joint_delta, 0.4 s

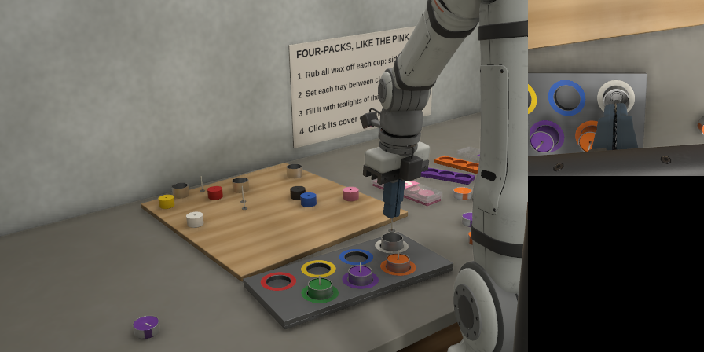R joints 23 2 129 3 44 -25, 411 -139 88, 11 0 -99, -1 -100 0, 2. Torso joints 351. Base. Camera -315 558 529, 81 -48 -35, -53 -84 -6

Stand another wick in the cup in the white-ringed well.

R500504506501491499503 B500500500
